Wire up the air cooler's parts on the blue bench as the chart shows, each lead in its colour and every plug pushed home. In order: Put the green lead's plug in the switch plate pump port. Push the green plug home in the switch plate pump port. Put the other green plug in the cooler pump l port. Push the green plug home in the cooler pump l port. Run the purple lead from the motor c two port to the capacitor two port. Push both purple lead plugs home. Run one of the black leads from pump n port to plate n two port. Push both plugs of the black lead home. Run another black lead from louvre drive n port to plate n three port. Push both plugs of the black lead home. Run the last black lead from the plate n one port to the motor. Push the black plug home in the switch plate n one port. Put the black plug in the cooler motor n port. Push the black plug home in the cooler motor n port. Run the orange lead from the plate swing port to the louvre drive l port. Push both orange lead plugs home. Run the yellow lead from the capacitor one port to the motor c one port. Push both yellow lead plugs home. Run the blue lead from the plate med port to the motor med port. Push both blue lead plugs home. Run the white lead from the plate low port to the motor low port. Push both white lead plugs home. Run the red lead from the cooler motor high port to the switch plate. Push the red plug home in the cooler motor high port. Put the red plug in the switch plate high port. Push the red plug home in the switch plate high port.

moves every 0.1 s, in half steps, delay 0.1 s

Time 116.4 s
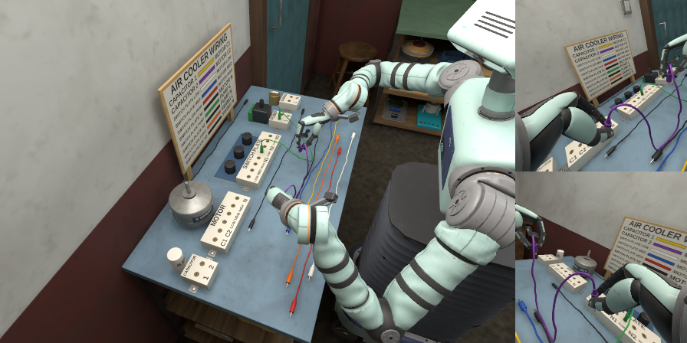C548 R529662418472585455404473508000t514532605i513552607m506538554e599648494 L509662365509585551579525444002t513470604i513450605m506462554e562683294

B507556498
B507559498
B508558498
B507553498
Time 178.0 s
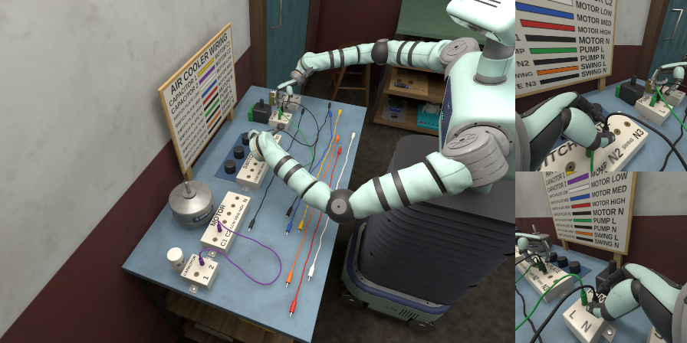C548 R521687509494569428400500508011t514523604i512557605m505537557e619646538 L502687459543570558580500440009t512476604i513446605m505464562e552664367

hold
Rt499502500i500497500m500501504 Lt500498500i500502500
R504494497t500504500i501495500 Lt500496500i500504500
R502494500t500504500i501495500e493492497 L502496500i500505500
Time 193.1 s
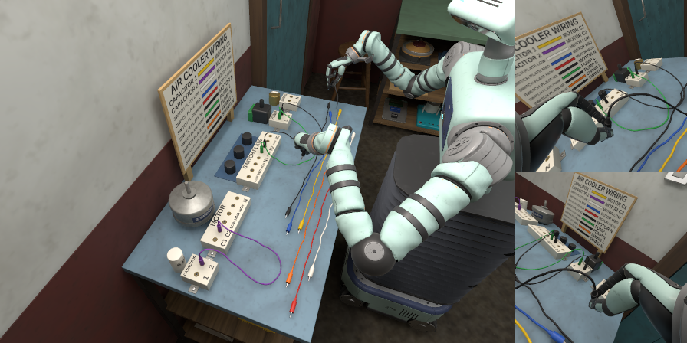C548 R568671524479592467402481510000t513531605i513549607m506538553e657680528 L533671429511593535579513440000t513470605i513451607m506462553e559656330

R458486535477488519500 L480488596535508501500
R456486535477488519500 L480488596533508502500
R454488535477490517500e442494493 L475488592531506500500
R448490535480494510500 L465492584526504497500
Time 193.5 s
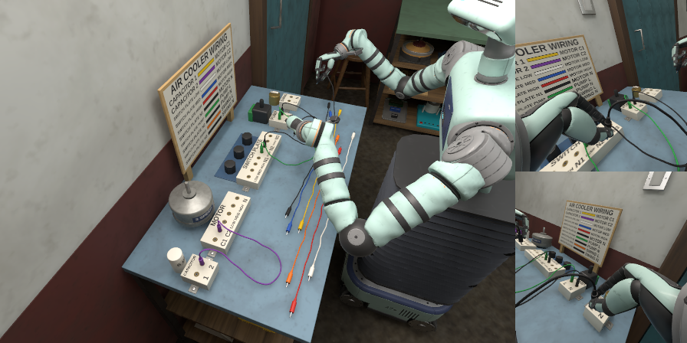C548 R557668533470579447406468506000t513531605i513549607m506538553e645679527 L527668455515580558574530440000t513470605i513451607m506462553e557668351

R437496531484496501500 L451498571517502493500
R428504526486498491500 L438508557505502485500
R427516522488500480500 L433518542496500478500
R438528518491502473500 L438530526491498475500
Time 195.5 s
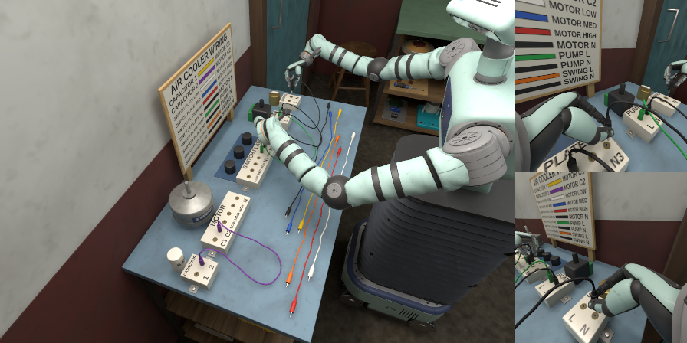C548 R533684542494569428400500508001t513529605i514549607m506538555e617660529 L507684474542570558580500441001t514470605i513450607m506462555e551661375

hold
L504496497505502505500
R501496496500500502500 L506498497510502510500
R501496494 L507500495513500514500
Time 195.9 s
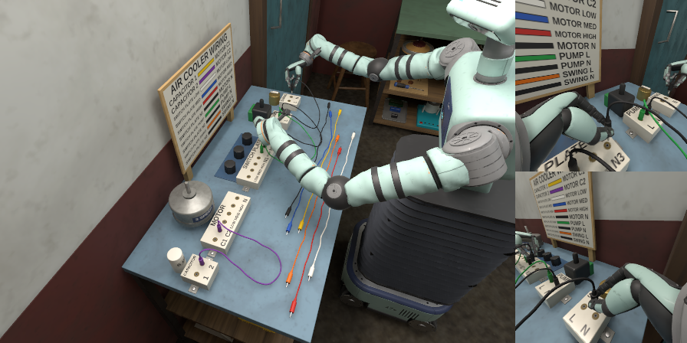C548 R533684542494569428400500508001t513529605i514549607m506538555e618660529 L506684474542570559580502440001t514470605i513450607m506462555e551661374

R501496494 L505500495511498514500
L503498495
L504496497502500502500
R504498497
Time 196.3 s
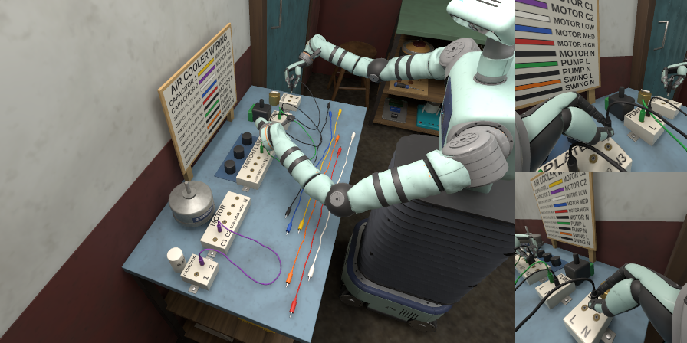C548 R532684541494569428400499508001t513529605i514549607m506538555e618660529 L507684473535569563580513441001t514470605i513450607m506462555e553665372

Lt500493498i501509497
hold
L502498498
R502504498 L502504498
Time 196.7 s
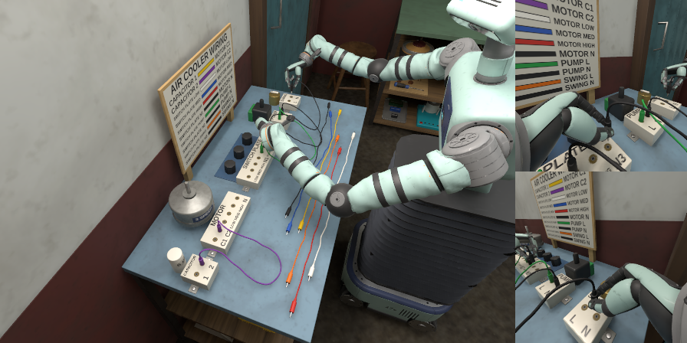C548 R532684541494569428400499508001t513529605i514549607m506538555e618661529 L507684473536568564580514441001t513470605i513451607m506462555e553665372

R502512498 L502510500
R504512497500500502500 L502512500t500493498i502510497
R504512497 L502512500
R504510497 L502510498
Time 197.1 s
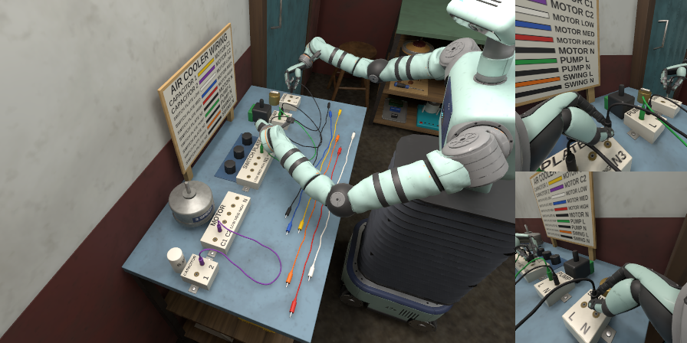C548 R532687541493569428400499508001t513529605i514549607m506538555e618661529 L507687473536568564580514441001t513470605i513451606m506462555e554666373

R502508498 L502506498
R502506498 L504504497
R502502498 L504504497
R503500495 L502502498
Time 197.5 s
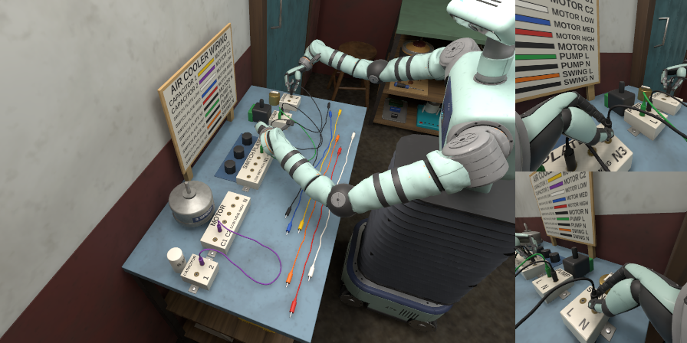C548 R532690541493569428400499508001t514529605i514549607m506538555e617661528 L507689473536568564580514441002t513471605i514451606m506462555e555667373

Rt500511497i501489496
Rt500512497i501487496m500500499
Rt501513496i502486495 Lt500491497i501511496
Rt501515495i503485495m500500498 Lt500489497i501512496m500500499
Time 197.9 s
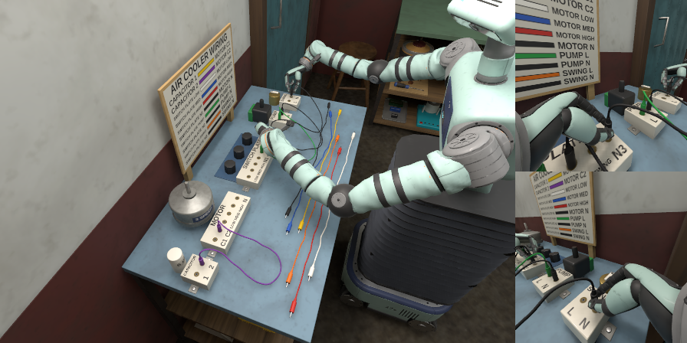C548 R533690541493569428400499508001t514530605i513549607m506538555e617661528 L507690473536568564580514441002t513471605i514451606m506462555e555667373

Rt501515495i503483494 Lt501488496i502513495
L502498500t501486496i503514495
R502498498 Lt501485495i503515494m500500499
Li502516494
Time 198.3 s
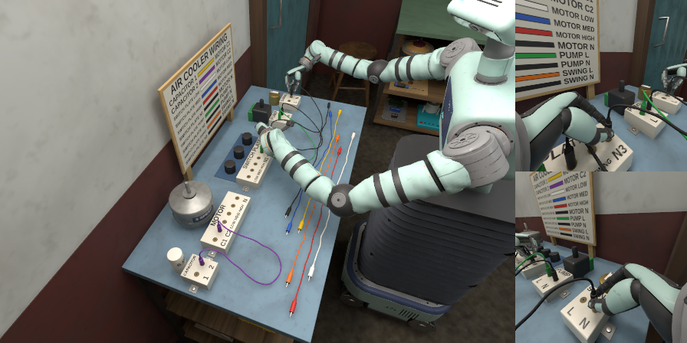C548 R533690541493569428400499508001t514530605i514549607m506538553e617661528 L507690473536568564580514441001t513471605i514452606m506462554e555667373

hold
L500498500
R502500500 L500500500
R504502499
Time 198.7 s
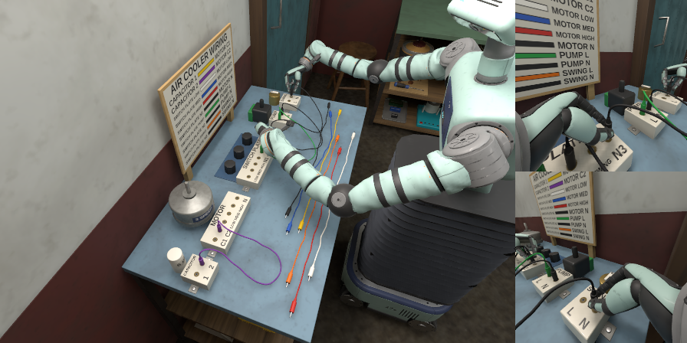C548 R532690541493569428400499508001t514530605i514549607m506538553e617661528 L507690473536568564580514441001t513471605i513452606m506462553e555667373

R504502497 L502502500
R502502498 L502504500
R502504498
hold
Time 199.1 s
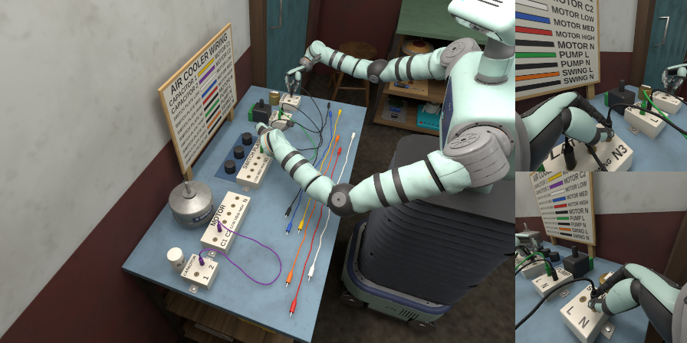C548 R533690541493569428400498508001t514530605i514549607m506538553e617661528 L507690473536568564580514441001t513471605i513452606m506462553e555667374

hold
hold
L500502498
hold
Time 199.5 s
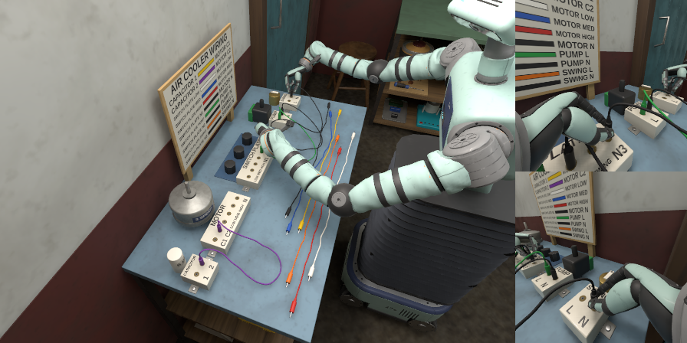C548 R533691541493569428400499508001t514530605i514549607m506538553e617661528 L507690474536568564580514441001t514471605i513452606m506462553e555667374

R501500496
R501502496 L502504500
R502502498 L502506500
R502502500t500516495 L502504502
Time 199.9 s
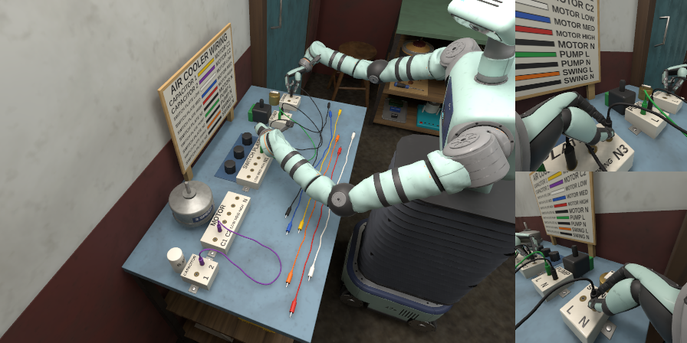C548 R533691541493569428400498508001t514530605i514549607m506538553e617661528 L507691473536568564580514441001t514471605i513452606m506462553e555667374

hold
R502504498 L502502500
hold
hold
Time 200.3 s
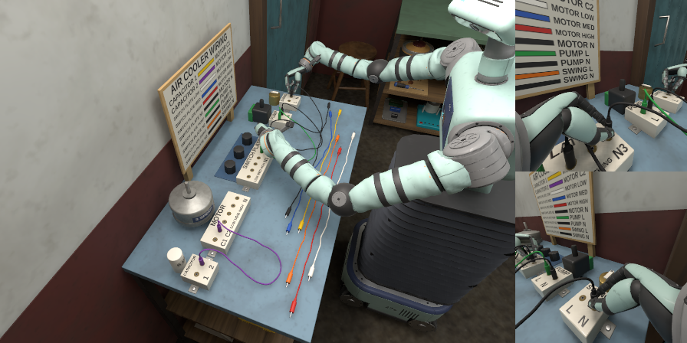C548 R533691541493569428400498508001t514530605i514549607m506538553e617661528 L507691474535568564580514441001t514471605i513452606m506462553e555667374

R502500498t499512496i502487496
R502498498t500504499i501495499 L502498500t500489496i502510496m500500502
R502498498t500499500i500501500 Lt499498498i500501498m500503504
R502494498t500498500 L502494500t499504499i500494499m500501508
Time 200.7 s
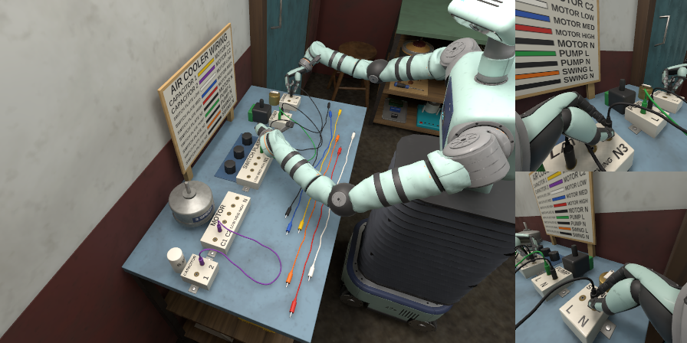C548 R533691541493569428400499508002t515529605i514550607m506538553e617661528 L507691474536568564580514441002t514471605i513452606m506463555e555667374

R503488495t500498500i500502500 L502488500497500494500t499505500i499494499
R503482493500500498500t500498500i500502500 L504480501492500489500t499504500i500494500
R503476493t500495500i499506499m500500501 L504478501489500488500i499497500
R503478493t499495499m500500503 L504480501489500488500i500499500m499500501
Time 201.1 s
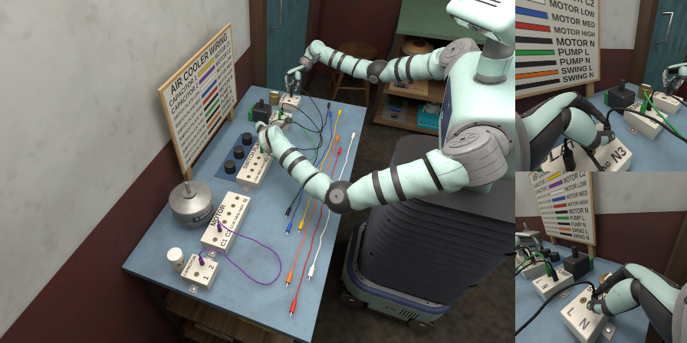C548 R532688541494569428400500508006t514526605i514552607m506538553e617661528 L507689474540569560580505441009t513476604i513445605m506463561e553664375

R503486495t499498499i499503499m500500504 L504486499492500491500
Ri500500499m500498505
Rt499501500m500499505 Lm500500501
hold
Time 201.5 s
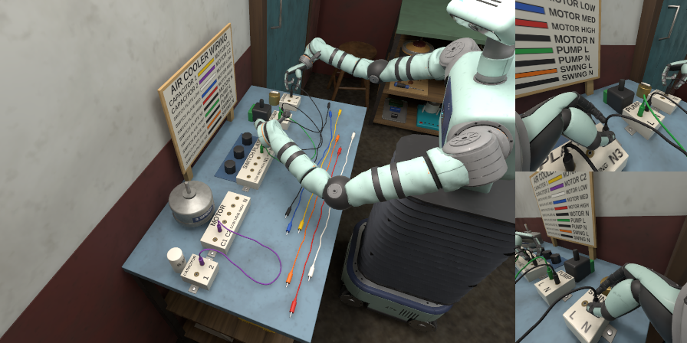C548 R533687541494569428400500508009t513524605i513555606m506537558e618661528 L507687474543570558580500440009t513476604i513446605m505464562e552662376

Rt499503500i500497500m500500504 Lt500498500i500501500
R501496496t500506500i500495500 L502494498t500496500i500504500
R499496496
Rt500505500i500495500 Lt500496500i500504500
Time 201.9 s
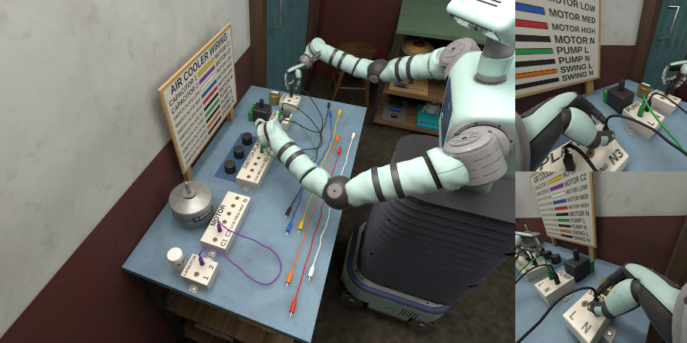C548 R532687541494569428400500508004t513527605i513552606m506536562e618661528 L507687474543570558580500440006t513474604i513447605m505464563e552662376

Rt500505500i501495500 Lt500496500i500504500
Rt500505500i501495500 L504496497i500504500
Rt500500499i501494500 Lt500496500i501504500
Rt500504499i500496499 Lt500496500i501504500
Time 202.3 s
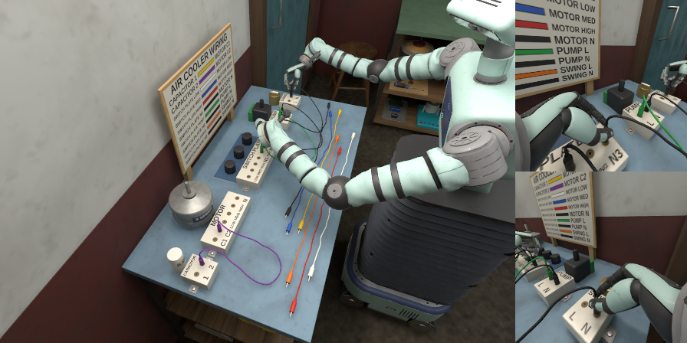C548 R532687541494569428400500508000t513531605i514548606m506536562e617661528 L507687474543570558580500440000t513470604i513452605m505464563e552662376

Rt500508497i501493497m500500498 L502498498t500498500i500501500
R504504497t501514495i502490495m500500497 L502504498t500497499i500504499m500500499
R504512497 L502512498t500493497i501508497m500500497
R502516498i502489496m500500497 L500516498
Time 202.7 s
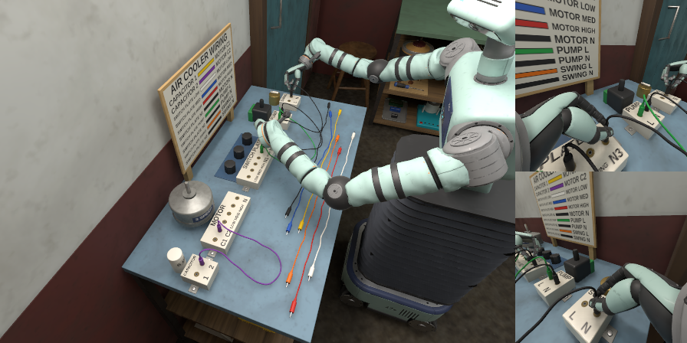C548 R532688541493569428400499508000t514533604i515546605m506536560e617661528 L507688474543569558580500440000t514469604i514453605m505463562e552662376

R500522498m500500497 L500520500t500492497i502508497m500500497
R500522498 L500522500t499491497i501509497m500500497
R500520500m500500497 L498522500
R500514500 Lm500500497
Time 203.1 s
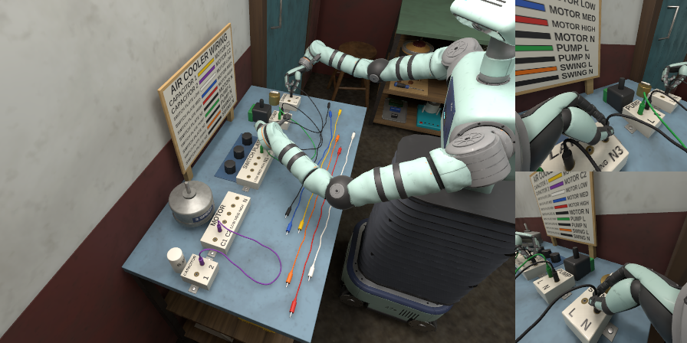C548 R532690541493569428400499508000t516533604i516546606m506536557e616660528 L507689474543569559580501440000t515469604i514454605m505463558e553663377

R500514498 Li501509496
Rm500500498 L500514498
Lm500500498
Rt498509497i500492497 Lt499493498i501507498
R502510498t500503499i500497499m500500501 L500510498t499498499i500502499m500500499
R502508498t500499500i500501500 L500508498t500501500i500499500m500500501
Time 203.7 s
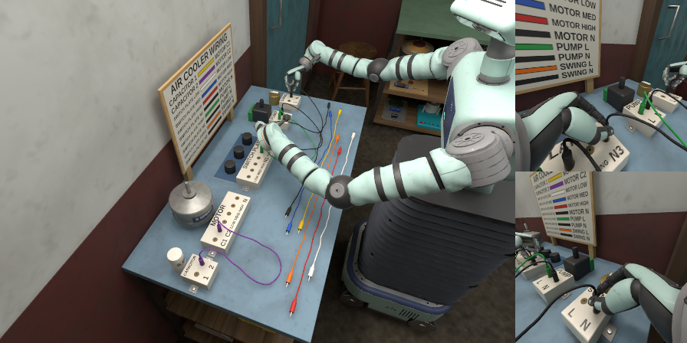C548 R532690541493569428400499508000t516532604i516546606m506536554e616660528 L507689474543569559580501440000t515469604i514454605m505463555e552663377

R500502498i500501500 L502502500
R502494498t499498500i500502500 L502496498t499502500i499498500
R504486499t499498500i500503500 L501490496t499502500i499497500
R505478503t498495500i499507500m500500501 L500480492t499506500i499492500m500500501
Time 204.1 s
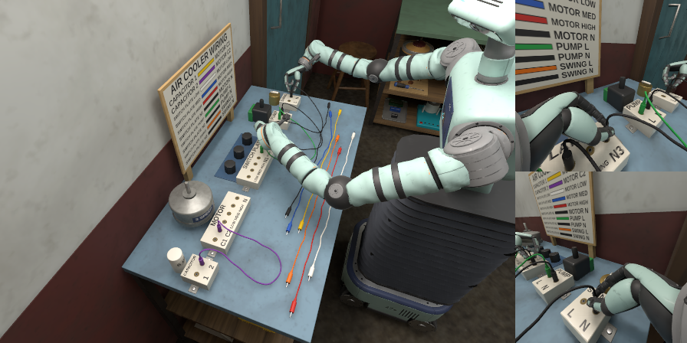C548 R532689541494569428400500508000t517529605i516548606m506536555e617661528 L507689474543569558580500440001t515471604i514453605m505463556e552663376

R509464506502500500500t497491500i498509500m500500504 L499464484t498508500i499490500m500500502
R514452509504502499500t497494500m500500505 L499452476498500502500t498506500i499492501m500499503
R520446510510502498500i498504500m500500505 L501448465491498506500i500496501m500499503
R525446505517504495500 L506448458483496509500m500499503
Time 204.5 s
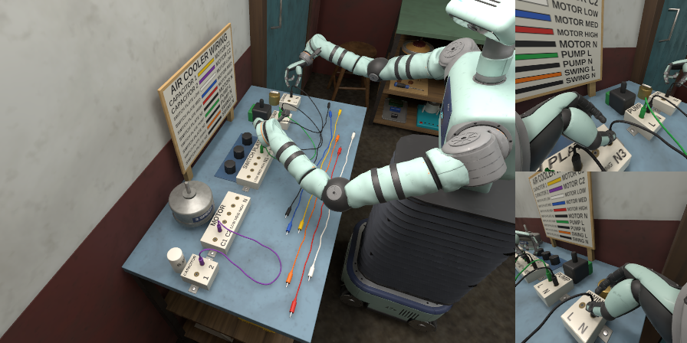C548 R533683543494570429400500509010t514523605i514555605m506536558e618660530 L506683471542570557580500441012t514477604i513444605m505463558e550661373

R531448500525506493500m500500502e527508513 L511448453478496512500i500501500m500500502
R535450493529506492500 L516450446472494514500
R539458490531506492500 L519458439469494516500m500500501
R541470492533506492500 L520468437469494516500m500500501
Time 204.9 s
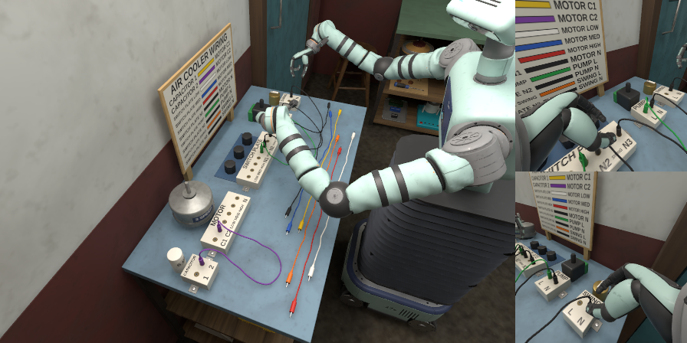C548 R541671544495584446401503514011t513522605i513556605m506536562e628662535 L509672459531584544583498445013t513478604i513443606m505463561e546650360

R545482491533506492500 L520482433469494516500
R547492491533506492500 L521492431469494516500
R547498491533506492500 L521498429469494516500m500501501
R547500491533506492500 L522500426468494514500
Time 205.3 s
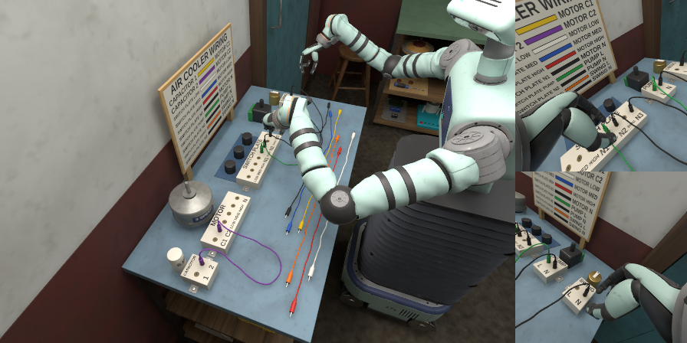C548 R550669543497595470402504521011t513522605i513556605m506536562e638663539 L513669444517595525587497450013t513478604i513443605m505463561e545642350

R547500491533506492500e532502508 L522500426468494514500
R547502491531506490500e530502506 L522502426469494516500
R548502493531506490500e530496508 L520502427469494516500
R548500493533506490500e531492510 L520502427469492516500
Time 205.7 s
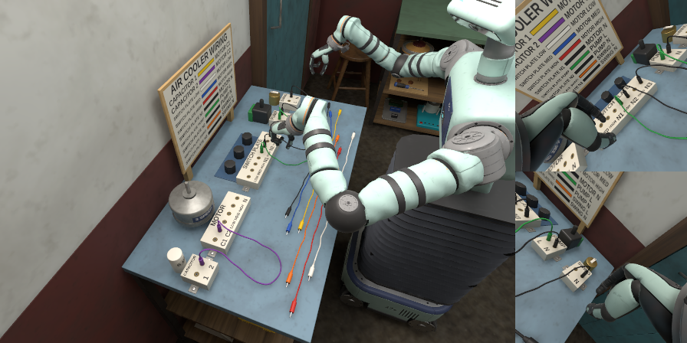C548 R560670543501600492403503526011t513522605i513556605m506536562e645663541 L516670429506600506589497455013t513478604i513443605m505464562e546637343

R547500491533506492500 L522502426467492517500
R547502491533508492500 L521502429466494515500
R545502491531508490500 L519502431468494514500
R541500492529506492500 L518502435472494514500
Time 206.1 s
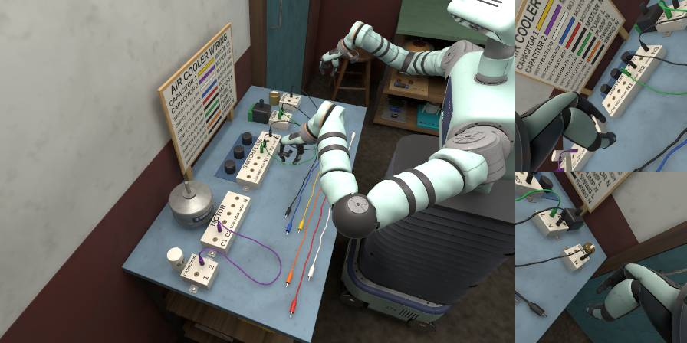C548 R571670542508597521406501533011t513522605i513556605m506536562e654660544 L521670411492598479592499461013t513478604i513443605m505464562e548630335

R531500494523504493500 L515500450478494510500
R520500496513502495500 L510500469485496507500
R510500500506502497500 L505500485
hold
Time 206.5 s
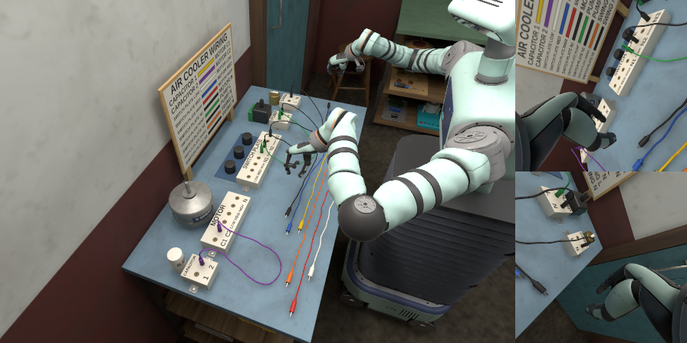C548 R577671542513593535407499536011t513522605i513556605m506536562e656659545 L524671401486593466593501464013t513478604i513443605m505464562e549628333

hold
R502496498 L502498500498500500500
hold
hold
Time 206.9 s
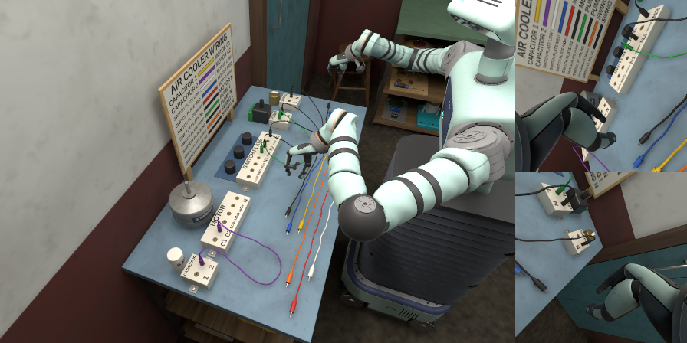C548 R577671542513593534407500536011t513522605i513556605m506536562e656659545 L524671401486593465593500464013t513478604i513443605m505464562e548628333

hold
hold
R502498500
L502498500
R502498500
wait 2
B500501500
B500509500
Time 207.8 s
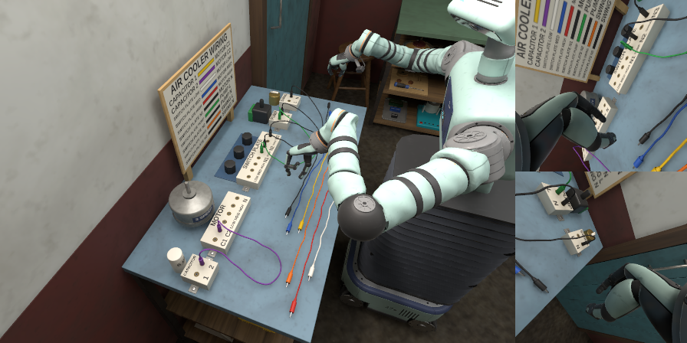C548 R577671542513593534407500536011t513522605i513556605m506536562e656659545 L524671401486593465593500464013t513478604i513443605m505464562e548628333

B499522500
R498494492502500500500 B499529501
R497490486 B500524501
B500512500
